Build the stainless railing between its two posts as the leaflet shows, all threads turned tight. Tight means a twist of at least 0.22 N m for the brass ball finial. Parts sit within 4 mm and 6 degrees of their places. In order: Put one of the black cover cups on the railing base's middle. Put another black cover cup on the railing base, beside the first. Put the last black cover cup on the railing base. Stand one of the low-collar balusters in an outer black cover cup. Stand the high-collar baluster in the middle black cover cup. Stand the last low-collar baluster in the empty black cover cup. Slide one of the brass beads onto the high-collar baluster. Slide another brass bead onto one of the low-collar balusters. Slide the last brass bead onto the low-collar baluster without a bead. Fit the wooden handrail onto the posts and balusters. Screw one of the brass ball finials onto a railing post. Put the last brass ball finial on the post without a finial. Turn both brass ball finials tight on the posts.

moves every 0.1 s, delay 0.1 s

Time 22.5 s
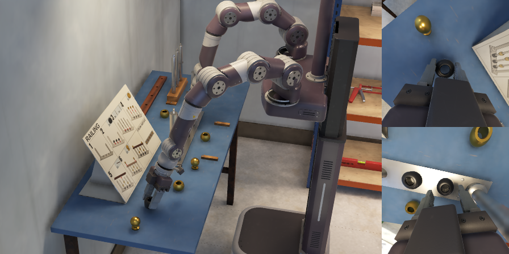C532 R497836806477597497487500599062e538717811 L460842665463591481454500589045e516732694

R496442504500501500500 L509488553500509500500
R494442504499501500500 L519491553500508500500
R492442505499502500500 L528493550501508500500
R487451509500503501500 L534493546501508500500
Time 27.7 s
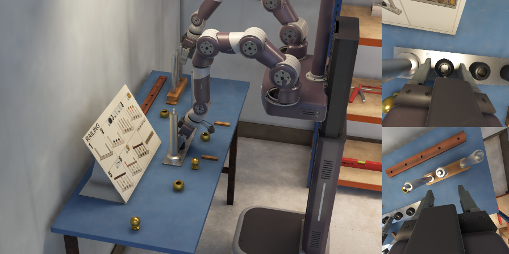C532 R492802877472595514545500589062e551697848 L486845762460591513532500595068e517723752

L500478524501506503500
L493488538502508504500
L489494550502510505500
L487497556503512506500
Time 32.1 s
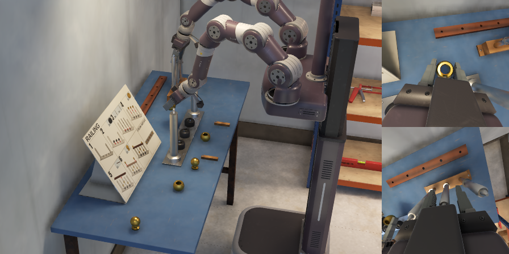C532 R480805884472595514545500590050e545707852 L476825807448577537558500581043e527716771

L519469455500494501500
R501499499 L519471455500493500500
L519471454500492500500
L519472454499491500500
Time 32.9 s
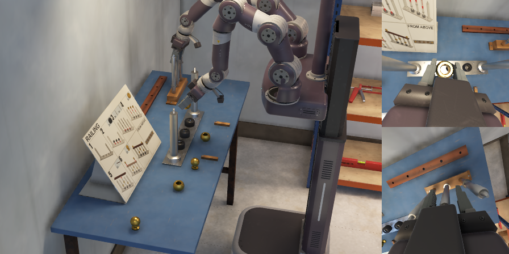C532 R480805884472595514545500590050e545708852 L493801769441577525539500592043e537689750

L520475451500487500500
L520477451500486500500e532479473
L520479453499486500500e538482475
Re498499501 L518482460499487500500e536487481
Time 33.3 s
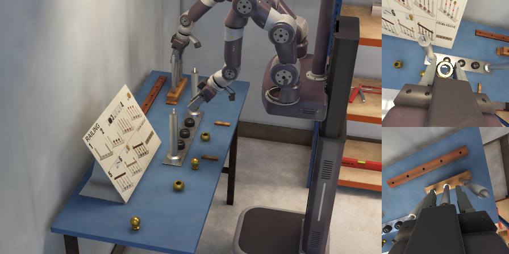C532 R480805884472595514545500590050e545708852 L501791749438577515522499597043e548679738

L513486470499489500500
L507491481500493500500
L503496491
hold
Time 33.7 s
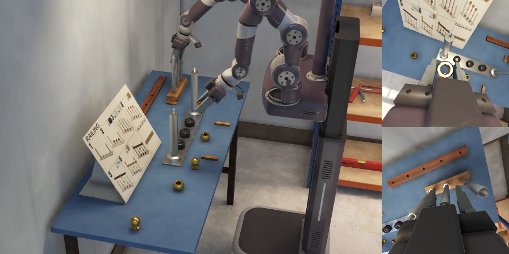C532 R480805884472595514545500589050e544707852 L506786736436577505508500600043e559674732

hold
hold
R501499500500500500460
R501499500500500500460
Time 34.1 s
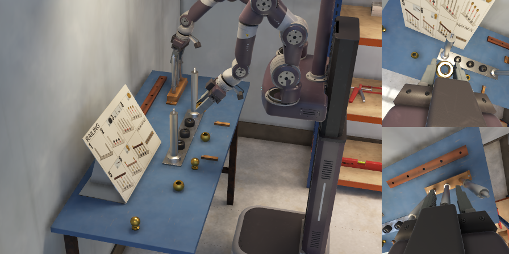C532 R480805884472595514545500590050e544707852 L506786735436577505507500600043e559674731

R501499500500500500469
hold
R501492499
R501479499
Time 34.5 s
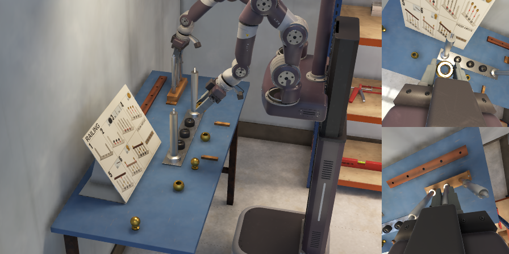C532 R480805884472595514545500590019e544708852 L506786735436577505507500600043e559674731

R502467498
R506462496
R512465488500499500500
R521474477500497500500
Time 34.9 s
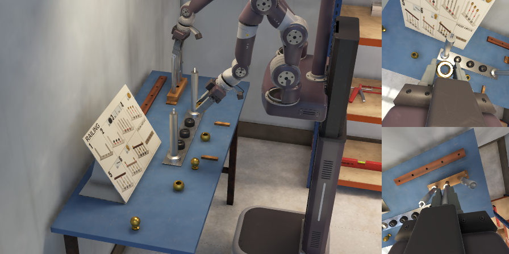C532 R481792883472595514545500590019e548700850 L506786735436577505507500600043e559674731

R525484465500495500500
R524491454499493500500
R517497447499490499500
R508501443500488499500
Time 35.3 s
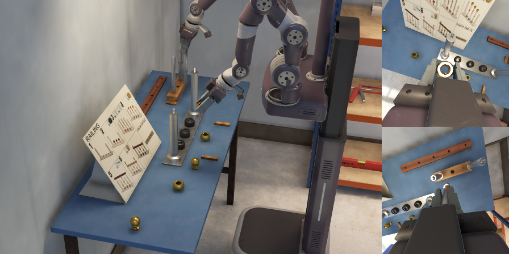C532 R490786867470595512537500593019e556688842 L506786735436577505507500600043e559674731

R500503443500487499500
R494504443499486500500
R493505443499486500500
R493507443499486500500
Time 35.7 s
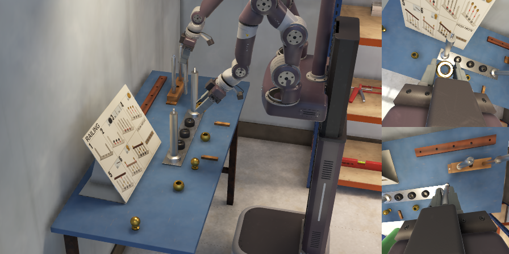C532 R488788843469595506519500598019e556686831 L506786735436577505507500600043e559674731

R497508443499486500500
R503510444500486500500
R510511449500487500500
R516511457499488500500
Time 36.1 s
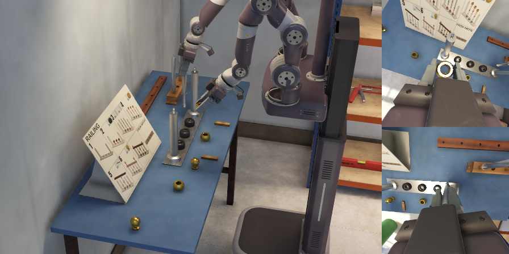C532 R487792819469595500499499600019e554688821 L506786735436577505507500600043e559674731

R517508467499491500500
R515506478499494500500
R509503487500496500500
R505501495500498500500
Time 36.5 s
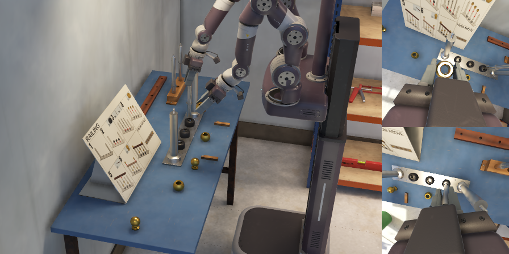C532 R493796806469595496488500599019e555688815 L506786735436577505507500600043e559674731

hold
hold
hold
hold
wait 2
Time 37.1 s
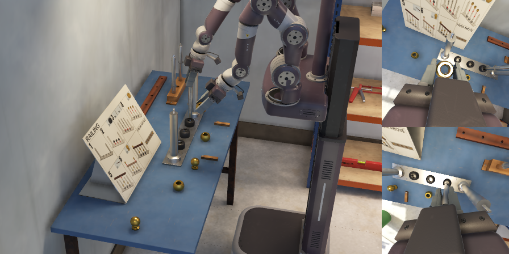C532 R493796806469595496487500599019e555688814 L506786735436577505507500600043e559674731

hold
R501499501
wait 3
R501500500
R500502499
R500503500
R501504500
